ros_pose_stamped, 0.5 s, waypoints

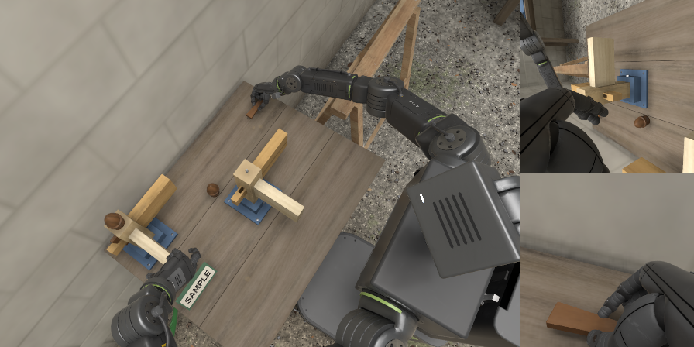R 663 -305 29, 11 48 -87, 98 -21 0, 6, tips 13 26 104, 14 51 105, 6 37 53, -8 34 48, -18 34 43. L 488 291 350, 64 -9 -76, 44 86 27, 81, tips 13 11 103, 20 -89 104, 5 -90 105, -8 -34 56, -18 -33 50. Base. Camera 233 249 1147, 23 -28 -93, -85 -52 -6
right_pose: {position: {x: 0.6634, y: -0.3048, z: 0.0286}, orientation: {x: -0.752, y: -0.608, z: -0.199, w: 0.159}}
right_gripper: {position: 0.0057}
right_thumb: {thumb_x: 0.0132, thumb_y: 0.0257, thumb_z: 0.1039}
right_index: {index_x: 0.0143, index_y: 0.0509, index_z: 0.1047}
right_middle: {middle_x: 0.0057, middle_y: 0.0372, middle_z: 0.0532}
right_ring: {ring_x: -0.0079, ring_y: 0.0344, ring_z: 0.0477}
right_little: {little_x: -0.0178, little_y: 0.0338, little_z: 0.0433}
left_pose: {position: {x: 0.4883, y: 0.2913, z: 0.3497}, orientation: {x: 0.263, y: 0.900, z: 0.050, w: 0.343}}
left_gripper: {position: 0.0806}
left_thumb: {thumb_x: 0.0130, thumb_y: 0.0110, thumb_z: 0.1031}
left_index: {index_x: 0.0201, index_y: -0.0895, index_z: 0.1040}
left_middle: {middle_x: 0.0050, middle_y: -0.0899, middle_z: 0.1051}
left_ring: {ring_x: -0.0081, ring_y: -0.0339, ring_z: 0.0556}
left_little: {little_x: -0.0178, little_y: -0.0327, little_z: 0.0505}
base: {forward: 0.0000, left: 0.0000, turn_left: 0.000}

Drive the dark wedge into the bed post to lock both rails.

right_pose: {position: {x: 0.6510, y: -0.2667, z: 0.1377}, orientation: {x: -0.754, y: -0.569, z: -0.277, w: 0.175}}
right_gripper: {position: 0.0000}
right_thumb: {thumb_x: 0.0154, thumb_y: 0.0423, thumb_z: 0.0990}
right_index: {index_x: 0.0160, index_y: 0.0346, index_z: 0.0990}
right_middle: {middle_x: 0.0057, middle_y: 0.0377, middle_z: 0.0528}
right_ring: {ring_x: -0.0089, ring_y: 0.0352, ring_z: 0.0469}
right_little: {little_x: -0.0178, little_y: 0.0347, little_z: 0.0433}
left_pose: {position: {x: 0.4864, y: 0.2911, z: 0.3505}, orientation: {x: 0.263, y: 0.900, z: 0.051, w: 0.344}}
left_thumb: {thumb_x: 0.0134, thumb_y: 0.0108, thumb_z: 0.1027}
left_index: {index_x: 0.0201, index_y: -0.0893, index_z: 0.1041}
left_middle: {middle_x: 0.0051, middle_y: -0.0901, middle_z: 0.1048}
left_ring: {ring_x: -0.0085, ring_y: -0.0338, ring_z: 0.0557}
left_little: {little_x: -0.0176, little_y: -0.0327, little_z: 0.0503}
base: {forward: -0.0001, left: 0.0000, turn_left: 0.000}
